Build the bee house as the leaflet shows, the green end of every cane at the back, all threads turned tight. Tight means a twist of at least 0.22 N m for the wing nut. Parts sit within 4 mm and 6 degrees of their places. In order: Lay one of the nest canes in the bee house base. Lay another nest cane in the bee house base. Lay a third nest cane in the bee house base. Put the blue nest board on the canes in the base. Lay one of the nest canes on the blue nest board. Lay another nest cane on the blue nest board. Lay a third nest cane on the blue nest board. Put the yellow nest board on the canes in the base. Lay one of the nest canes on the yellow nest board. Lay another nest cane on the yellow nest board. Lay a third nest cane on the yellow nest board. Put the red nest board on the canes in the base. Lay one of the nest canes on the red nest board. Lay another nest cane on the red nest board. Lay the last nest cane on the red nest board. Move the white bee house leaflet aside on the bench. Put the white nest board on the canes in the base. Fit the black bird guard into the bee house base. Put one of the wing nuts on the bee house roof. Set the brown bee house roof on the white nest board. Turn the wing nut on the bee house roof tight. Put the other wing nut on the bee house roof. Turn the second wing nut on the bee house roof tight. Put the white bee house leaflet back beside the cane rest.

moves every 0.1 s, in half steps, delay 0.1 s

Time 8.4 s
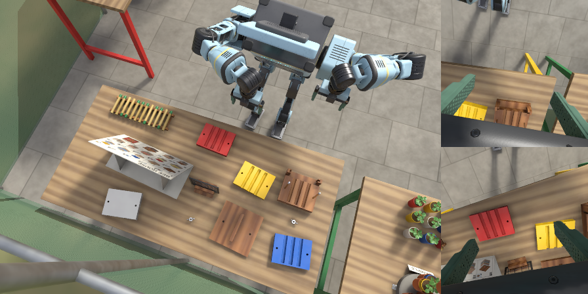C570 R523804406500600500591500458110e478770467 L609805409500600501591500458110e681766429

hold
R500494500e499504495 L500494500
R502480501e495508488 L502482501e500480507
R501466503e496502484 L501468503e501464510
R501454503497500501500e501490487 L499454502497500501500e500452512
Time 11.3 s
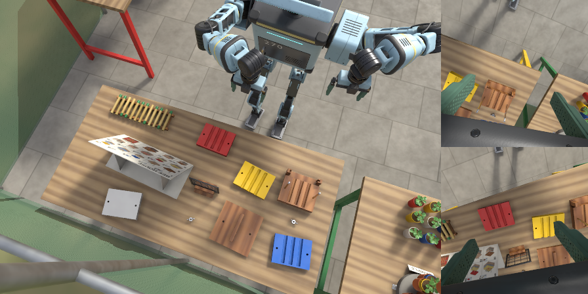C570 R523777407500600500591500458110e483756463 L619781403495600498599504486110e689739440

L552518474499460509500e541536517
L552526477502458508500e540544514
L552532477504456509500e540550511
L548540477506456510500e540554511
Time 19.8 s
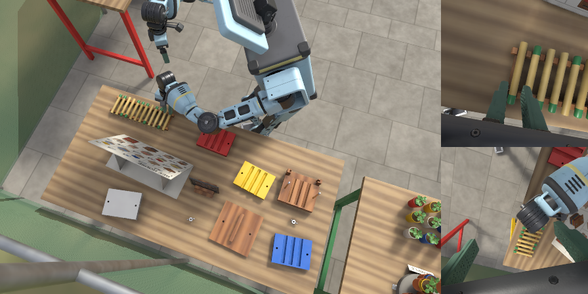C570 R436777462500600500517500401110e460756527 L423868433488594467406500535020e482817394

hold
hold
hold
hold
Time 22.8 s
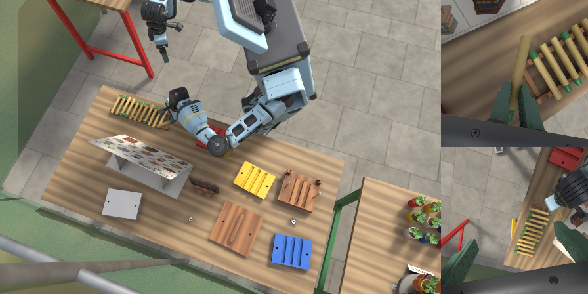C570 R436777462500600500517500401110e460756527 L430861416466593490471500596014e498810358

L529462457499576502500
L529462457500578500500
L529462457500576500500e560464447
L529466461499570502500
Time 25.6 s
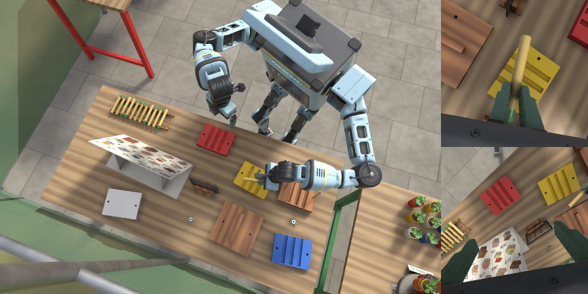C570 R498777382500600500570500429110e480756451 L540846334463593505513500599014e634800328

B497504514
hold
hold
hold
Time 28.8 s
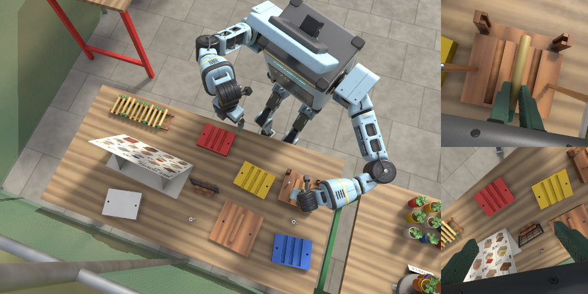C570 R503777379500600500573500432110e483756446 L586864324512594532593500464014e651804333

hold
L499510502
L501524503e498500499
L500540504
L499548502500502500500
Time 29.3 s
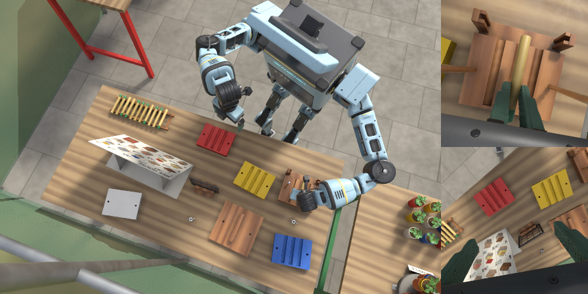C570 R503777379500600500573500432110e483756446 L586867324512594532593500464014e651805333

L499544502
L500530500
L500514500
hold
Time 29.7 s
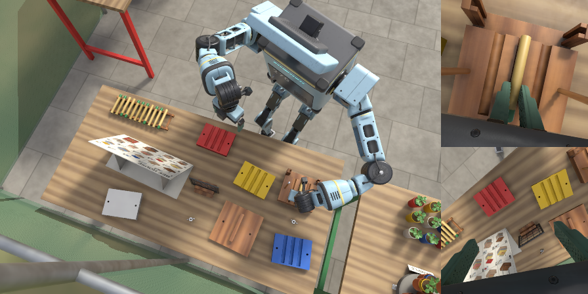C570 R503777379500600500573500432110e483756446 L586876324513594532593500463014e650808333

L500500500
hold
R500500500500500500460 L500500500500500500510
R500500500500500500460 L500500500500500500506
R500500500500500500460
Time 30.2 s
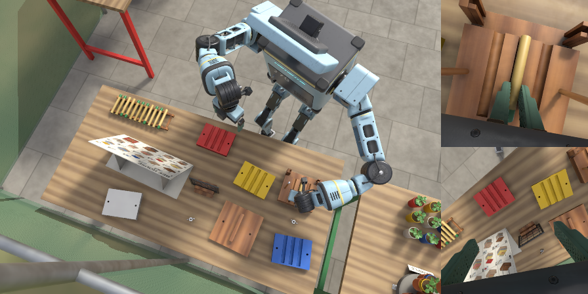C570 R503777379500600500573500432096e483756446 L586876324513594532593500463019e650808333

R500500500500500500460
R500500500500500500460
R500500500500500500460
R500500500500500500474
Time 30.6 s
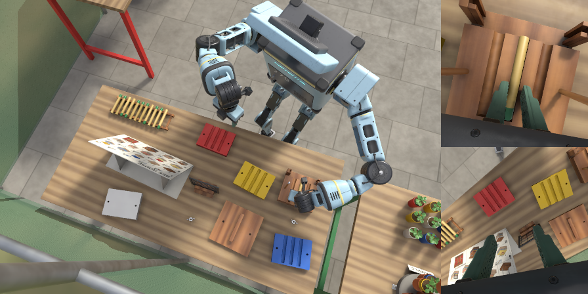C570 R503777379500600500573500432046e483756446 L586876324513594532593500463020e650808333

hold
L500498500
L500484500
L500470500
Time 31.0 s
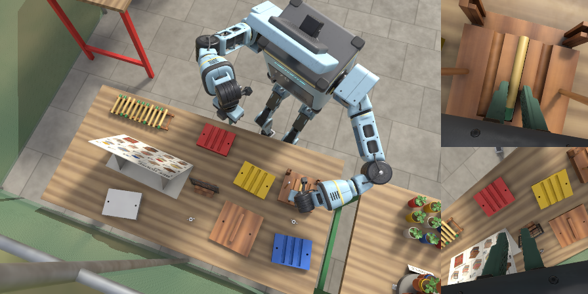C570 R503777379500600500573500432020e483756446 L586876324513594532593500463020e650807333

L500456500
L502446501
L502436501
L499430502
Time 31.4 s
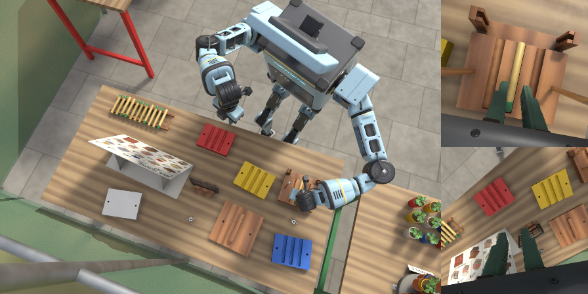C570 R503777379500600500573500432020e483756446 L586867324513594532593500463020e651805333

L499424502
R497502501500502500500 L502420501
R492508507500508500500e491496511 L501418503500496500500
R480520514501518498500e481492526 L499420506497492501500
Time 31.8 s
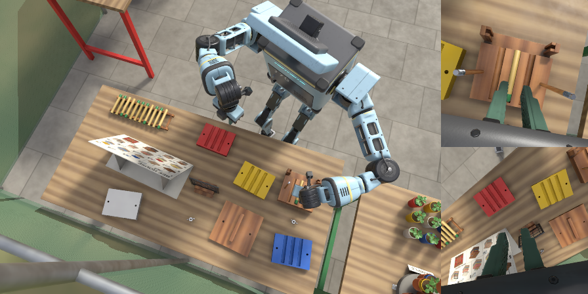C570 R503777379500600500573500431020e483756446 L586850325512594532593500463020e652800332

R459540527501536498500e466488547 L497444512495484501500
R439562539502554497500e454490568 L496470516492476502500
R430564545500564496500e454488575 L495482518492474502500
R429570547503566495500e456508569 L494492519492474502500
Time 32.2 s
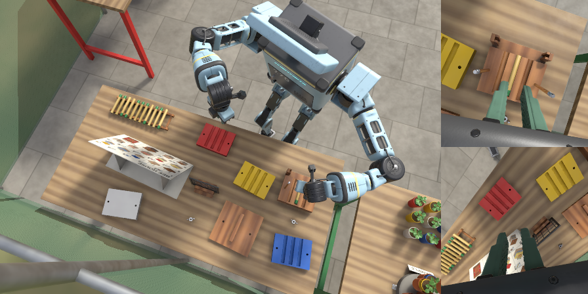C570 R492787386502600501546500411020e474754460 L585837327507596528597500477020e656795333

R431568544501564494500e457522563 L495494518492472502500
R431572544500562496500e458534561 L496494516492472502500
R431570544500562496500 L496494516491474499500
R433566545499562497500 L496492516491474499500
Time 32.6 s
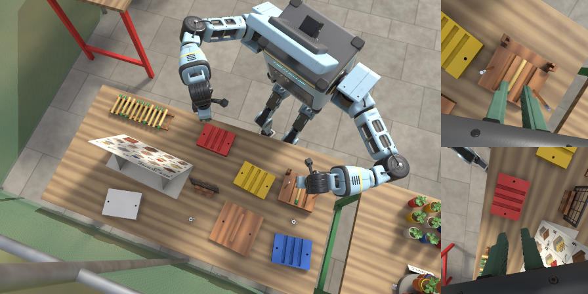C570 R479801394506600500505500400020e466758470 L584836331501597523600500496020e659794334

R433572545500564496500 L496496519491474499500
R432570542498564496500 L497494517491474499500
R430572541498562496500 L497494517492474498500
R432572542499560497500 L497494517494474499500
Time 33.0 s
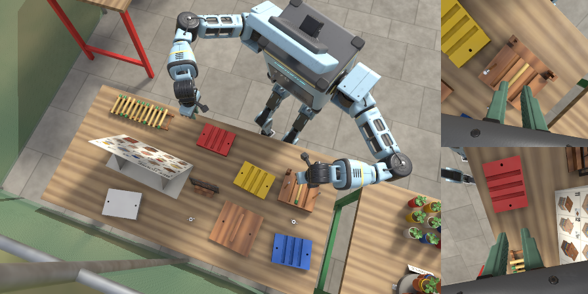C570 R462818405508600495452500412020e459769487 L583834335497599515598500518020e661793334

R432572542499560497500 L497496517494476499500
R433572540497562498500 L500496516494474499500
R433572540497562498500 L502498517495474497500e500490500
R432572542497560498500 L502498517495474497500
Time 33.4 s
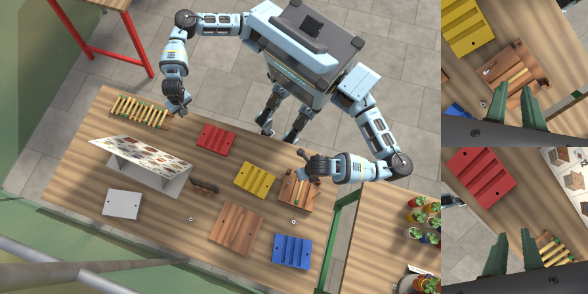C570 R446835414507599490417500444020e456777497 L583833339496600509593500538020e661792335

R430574541496560500500 L502498517495472497500
R430574541496560500500 L503500518495472497500
R432574542496560500500 L504500516495474497500
R433572540495560501500 L504500516496474495500
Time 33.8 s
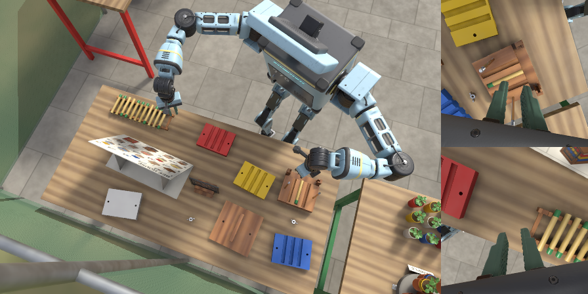C570 R433849422503599485402501482020e456782503 L584833342497600504584500554020e661792334

R437568538496556502500 L504500516498474496500
R442560533497550501500 L505500515497476498500
R457544526497536501500e501512503 L506500510497482498500
R472528516499522502500 L503500506499490497500
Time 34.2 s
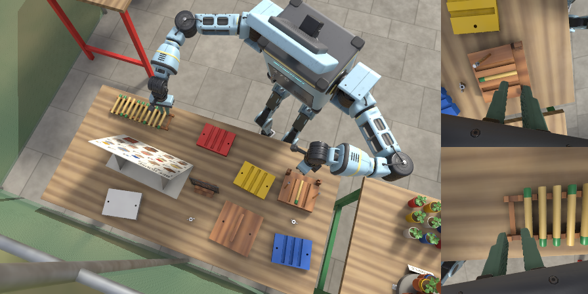C570 R419864430496598482403501525020e456789506 L585833345499600500572500569020e661791334

R487512506499512502500 L500500504501496498500
L499502502
hold
hold
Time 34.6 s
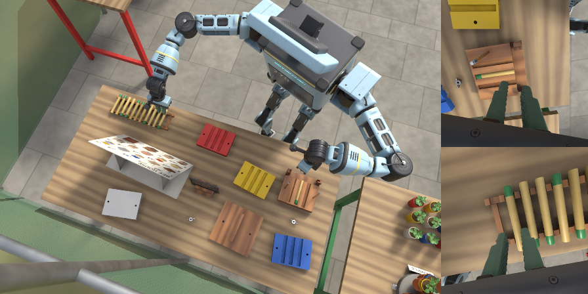C570 R415868433494598482406500535020e456790506 L585833346500600500568500573020e660791334

R500512500
R500526500
R498542499
R498550499
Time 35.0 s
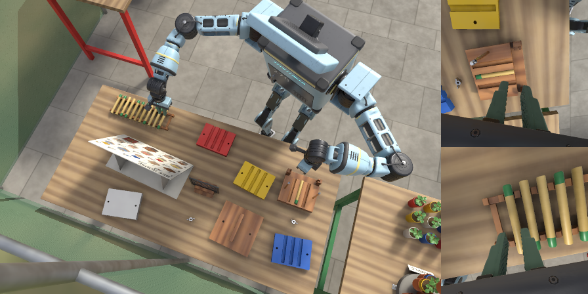C570 R415873433494598482406500535020e456792504 L585833347500600500569500573020e660791334

R500544500
R499530502
R500514500
hold
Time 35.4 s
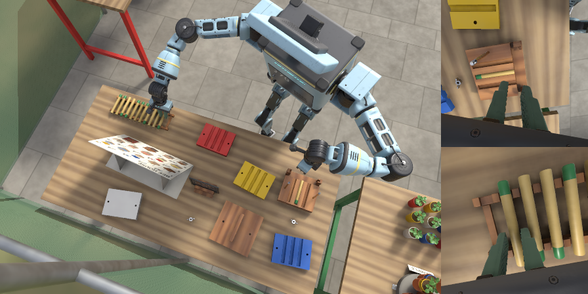C570 R415880433494598482406500535020e456795503 L585833346500600500569500573020e660791334

hold
R500500500
R500500500500500500480
hold
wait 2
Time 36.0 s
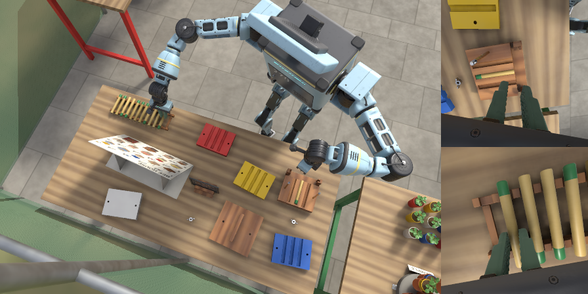C570 R415880433494598482406500535014e456795503 L585833346500600500569500573020e660791334

R500498500
R500484500
R504468498 L501498498
R523456488500502500500 L503494495
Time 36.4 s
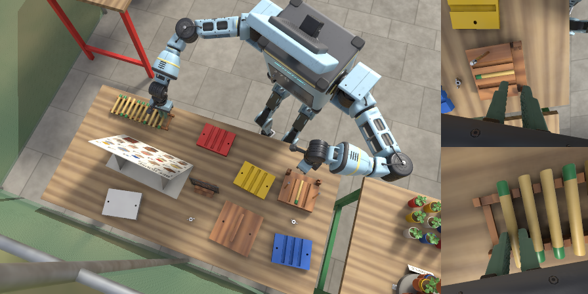C570 R415879433493598482406500535014e456795503 L585833346500600500569500573020e660791334

R546450476502504501500 L505492491
R570452462503506499500e499468497 L506488490
R585460452501508498500e499470486 L508484486
R591466451501508498500e499476478 L507482483
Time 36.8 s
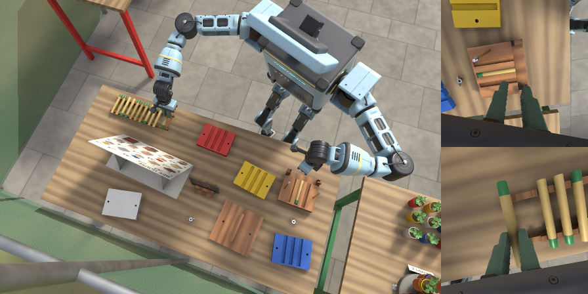C570 R427868426493598483408500539014e456787504 L586831345500600500569500573020e661790335

R591468451501508498500e498480471 L507482483498502499500
R591470451503508499500e500480461 L506482485
R591466451503508499500 L507482483
R592466452502508497500 L507482483
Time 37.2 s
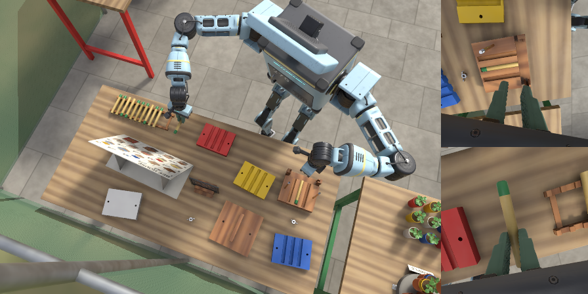C570 R445861417492598485410500544014e456784498 L587827341501600499569500572020e662790335

R592468452502508497500 L508484486
R591464451503508499500 L508482486498502499500
R589462454503506499500e513472438 L506484485
R585464456502506497500e515472437 L506484485
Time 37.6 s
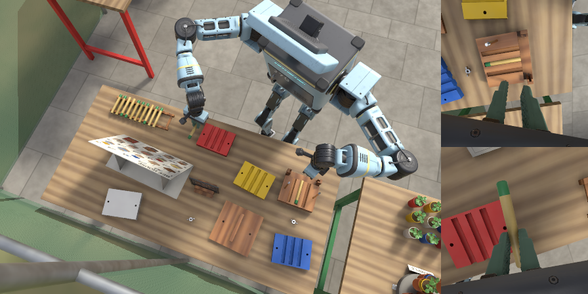C570 R465854406492599487413500549014e457780487 L589823338501600499570500572020e663788335

R576466463502506497500 L505486487
R556476475503506499500 L505490491
R535482483 L503492495498500499500
R517492491 L501498498
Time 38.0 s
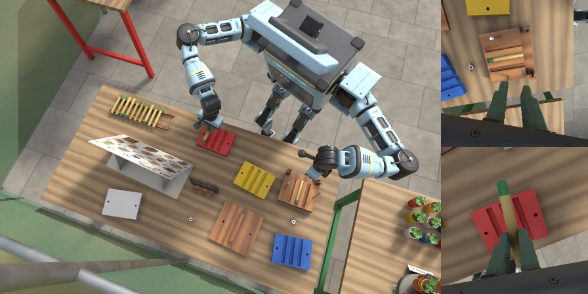C570 R482846398493599489415499553014e460774474 L590820335501600499570500572020e664788335

hold
hold
hold
hold
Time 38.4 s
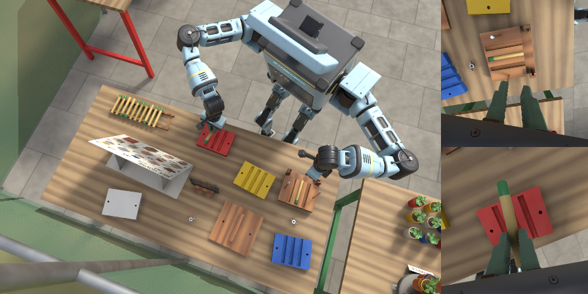C570 R484845397493599489415500553014e461774473 L590820335502600498570500572020e663788335

hold
B501501504
B503504515
B505508531
B507512547
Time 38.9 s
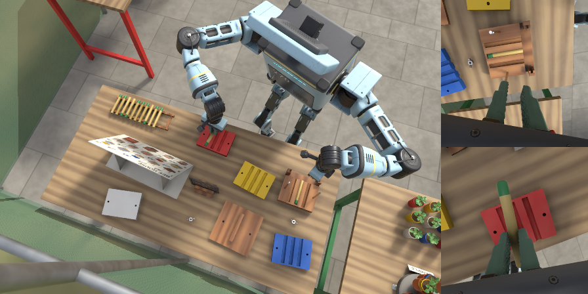C570 R486845393493599489414500551014e461774470 L594820334502600498568500574020e666788336

B510515558
B511517565
B511518567
B510518565
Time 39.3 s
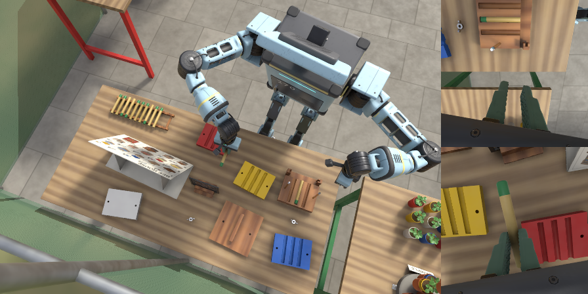C570 R503846366495599488406500534014e463774441 L620820328502600499553500585020e688788343

B509516559
B508513549
B506509535
B503504518
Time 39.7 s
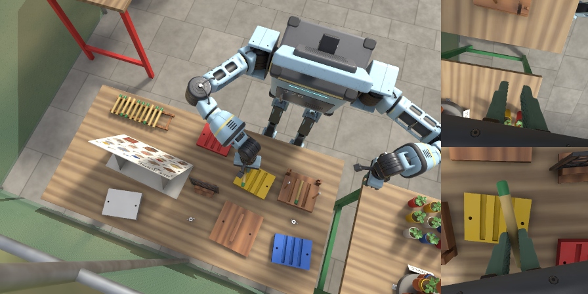C570 R523845345497599488402499518014e472774410 L645820328502600499538500592020e711788355

hold
R498500503
hold
hold
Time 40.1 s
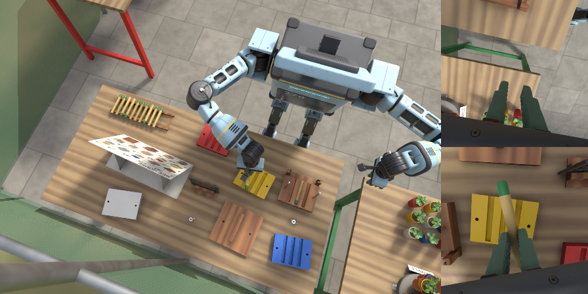C570 R525845344498599487401500516014e474774405 L647820329502600499536500593020e715788357

hold
R514494499 L501498498
R531488499500502500500 L504494498
R556480495502504501500 L508490493
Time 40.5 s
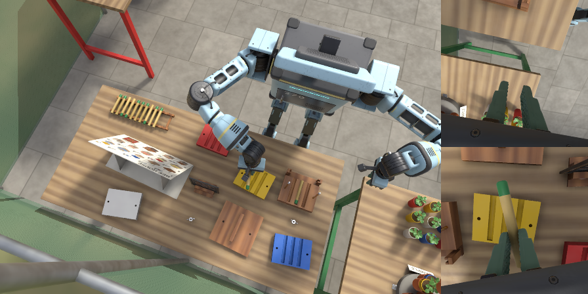C570 R527845344498599487401500516014e474774405 L647820328502600499536500593020e714788357

R578474492503506499500 L512488491
R596472486500508500500 L515486490
R602476483500508500500e572480447 L516484488
R606482480498508499500 L515482486
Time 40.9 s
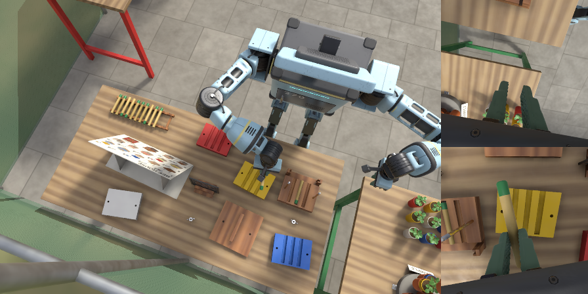C570 R545839341497599488402499521014e484771396 L650817326502600499536500593020e715787358

R605486477497508501500 L515482486
R605490473496508500500 L515482486
R605496470495508501500 L518484485501498503500
R603502469495508501500 L518484485
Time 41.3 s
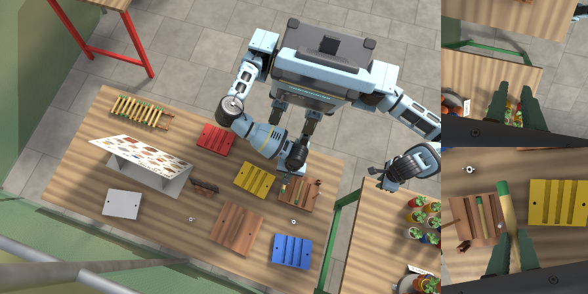C570 R571837335495599486404499528014e509769382 L654812322501600499536500593020e716786359

R604504467495510501500 L518482485
R604510467493510500500 L518482485500498500500
R595522471493508500500 L515484486501498503500
R562554480 L510490490
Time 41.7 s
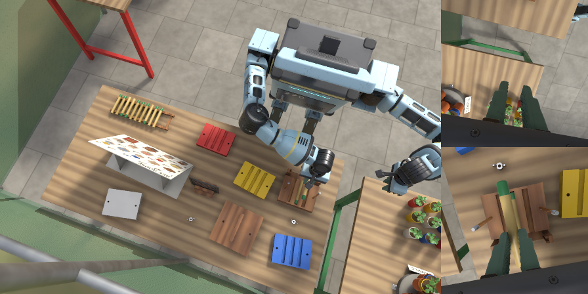C570 R591838329494598483406500534014e526771378 L657809320500600500535500594020e716786359

R527586490e537544491 L505496496
R505598496e517550494
R498590499e506566494 L500500500
R499568502e499556497
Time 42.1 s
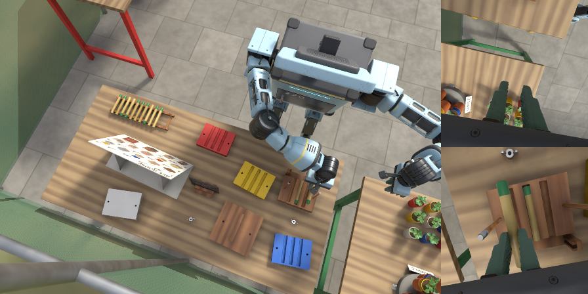C570 R597859327493598482406500535014e537785375 L658808319500600500535500594020e716785359

R499544502e501536498
R500518500499500502500
hold
hold
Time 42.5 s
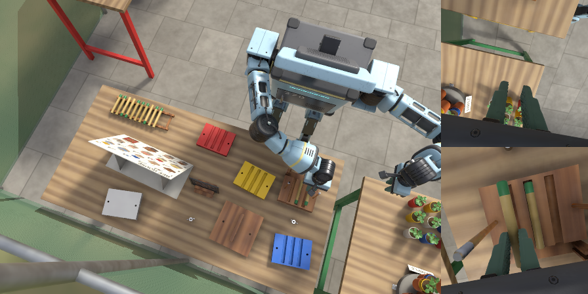C570 R598865328493598482406499535014e538789375 L659808319500600500535500594020e716785359

hold
hold
hold
R498500499
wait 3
R500510500
R501522503
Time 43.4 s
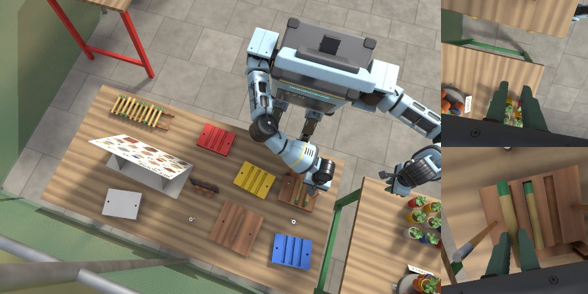C570 R597865327493598482406499535014e537789375 L659808319500600500535500594020e716785359

R501536503
R502544501
R501540503
R499528502
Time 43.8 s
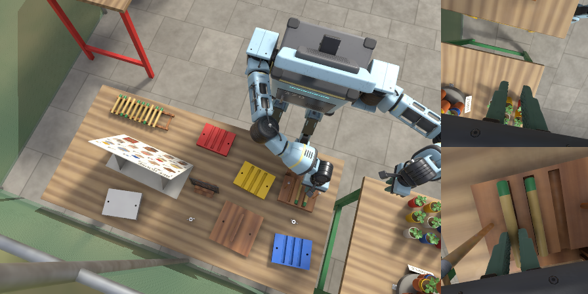C570 R597873328493598482406499535014e539794376 L659808319500600500535500594020e716785359

R500514500
hold
R500502500
hold
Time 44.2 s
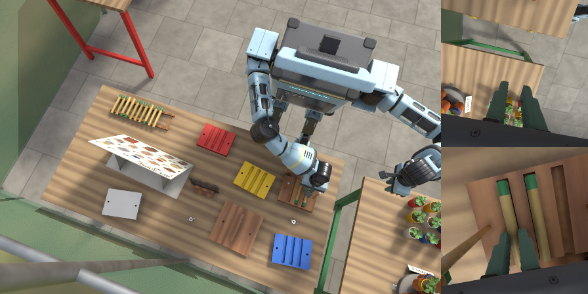C570 R597875328493598482406500535014e539796376 L659808319500600500535500594020e716785359

R500502500500500500510
R500502500500500500506
hold
hold
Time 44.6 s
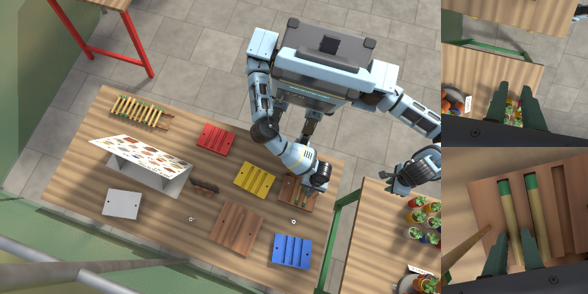C570 R598875328493598482406500535020e539796376 L659808319500600500535500594020e716785359

R500500500
R500488500
R500472500
R498456499
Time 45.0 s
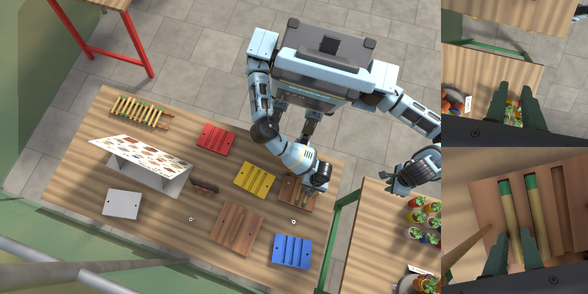C570 R598873328493598482406499535020e539794376 L659808319500600500535500594020e716785359

R498444499
R500438500
R502432501
R500426500
